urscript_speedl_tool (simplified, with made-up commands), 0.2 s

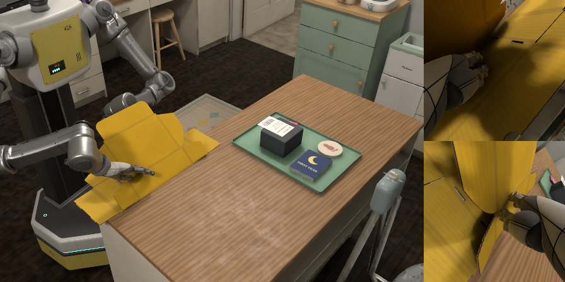R -287 938 924, 14 97 -21, 54 10 83, 41, tips 30 104 101, 27 158 100, 5 166 110, -19 157 105. L -279 1008 1137, 6 99 -12, -43 13 89, 36, tips 31 -108 97, 29 -155 105, 5 -166 109, -19 -155 107. Base. Camera 1822, -1 62 79, 100 1 0

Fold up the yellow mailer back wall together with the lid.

right: speedl(in_tool([0.017, 0.006, 0.006, 0.08, 0.07, 0.05]), a=5)
right: rq_move(156)
right: set_thumb([0.000, 0.000, 0.000])
right: set_index([0.000, 0.000, 0.000])
right: set_middle([0.000, 0.000, 0.000])
right: set_ring([0.000, 0.000, 0.000])
left: speedl(in_tool([0.000, 0.000, 0.000, 0.00, 0.00, 0.00]), a=5)
left: rq_move(168)
left: set_thumb([0.000, 0.000, 0.000])
left: set_index([0.000, 0.000, 0.000])
left: set_middle([0.000, 0.000, 0.000])
left: set_ring([0.000, 0.000, 0.000])
set_base([0.000, 0.000, 0.00])
